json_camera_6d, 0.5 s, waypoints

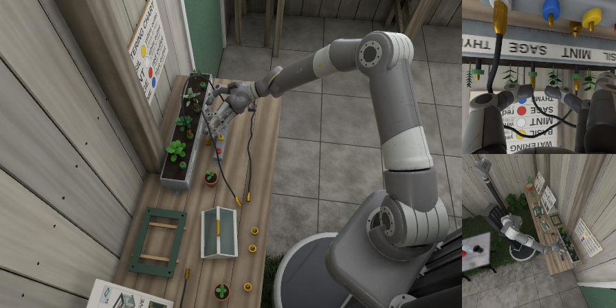R -87 -171 1275, -88 25 41, 0 86 -52, 18, tips 0 -22 158, 30 116 164, 0 20 160, -30 132 149. Base. Camera 1150, -3 -50 -87
{"arm": {"position": [-0.087, -0.171, 1.275], "rotation": [0.479, 0.454, 0.751, 0.000, 0.856, -0.517], "gripper": 0.018, "thumb": [0.000, -0.022, 0.158], "index": [0.030, 0.116, 0.164], "middle": [0.000, 0.020, 0.160], "ring": [-0.030, 0.132, 0.149]}, "base": [0.000, 0.000, 0.000]}

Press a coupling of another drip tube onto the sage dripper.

{"arm": {"position": [-0.007, -0.157, 1.260], "rotation": [0.476, 0.455, 0.753, 0.009, 0.853, -0.522], "gripper": 0.024, "thumb": [0.000, -0.025, 0.158], "index": [0.030, 0.123, 0.159], "middle": [0.000, 0.022, 0.160], "ring": [-0.030, 0.124, 0.156]}, "base": [0.000, 0.000, 0.000]}
